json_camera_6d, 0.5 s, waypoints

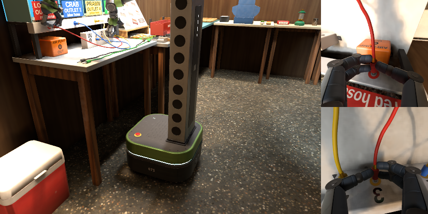R -360 -504 1726, -22 91 34, -29 27 -92, 5, tips 0 -10 125, 12 12 131, -12 13 131. L -584 -432 1298, -8 75 65, -47 55 -69, 5, tips 0 10 125, 12 -12 131, -12 -13 131. Base. Camera 1108, 1 -91 -42
{"right": {"position": [-0.360, -0.504, 1.726], "rotation": [0.930, 0.304, -0.208, -0.292, 0.268, -0.918], "gripper": 0.005, "thumb": [0.000, -0.010, 0.125], "index": [0.012, 0.012, 0.131], "middle": [-0.012, 0.013, 0.131]}, "left": {"position": [-0.584, -0.432, 1.298], "rotation": [0.880, 0.361, -0.308, -0.467, 0.550, -0.692], "gripper": 0.005, "thumb": [0.000, 0.010, 0.125], "index": [0.012, -0.012, 0.131], "middle": [-0.012, -0.013, 0.131]}, "base": [0.000, 0.000, 0.000]}

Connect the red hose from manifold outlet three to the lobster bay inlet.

{"right": {"position": [-0.391, -0.510, 1.736], "rotation": [0.928, 0.312, -0.205, -0.293, 0.267, -0.918], "gripper": 0.000, "thumb": [0.000, 0.009, 0.111], "index": [0.012, -0.009, 0.117], "middle": [-0.012, -0.008, 0.118]}, "left": {"position": [-0.614, -0.438, 1.308], "rotation": [0.879, 0.364, -0.307, -0.468, 0.544, -0.696], "gripper": 0.000, "thumb": [0.000, -0.009, 0.111], "index": [0.012, 0.008, 0.118], "middle": [-0.012, 0.007, 0.118]}, "base": [-0.001, 0.000, 0.001]}
